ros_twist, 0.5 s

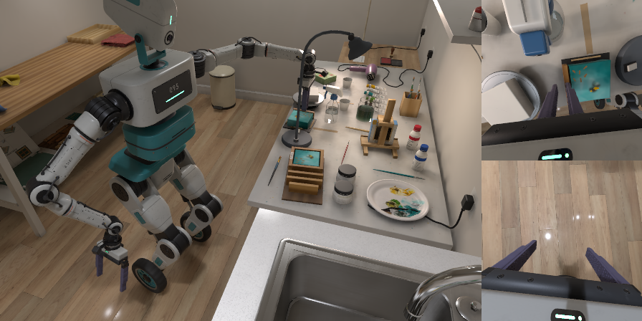R 48 -427 429, 0 -34 -94, -100 0 0, 128. L 396 657 808, 1 -1 -100, 14 -99 1, 21. Base. Camera 963 -839 1651, -43 67 -60, 85 53 -2

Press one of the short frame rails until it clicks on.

right_twist: {linear: {x: 0.000, y: 0.000, z: 0.000}, angular: {x: 0.00, y: 0.00, z: 0.00}}
right_gripper: {position: 0.128}
left_twist: {linear: {x: 0.000, y: -0.001, z: 0.000}, angular: {x: 0.00, y: 0.00, z: 0.00}}
left_gripper: {position: 0.021}
cmd_vel: {linear: {x: 0.000, y: 0.000}, angular: {z: 0.000}}
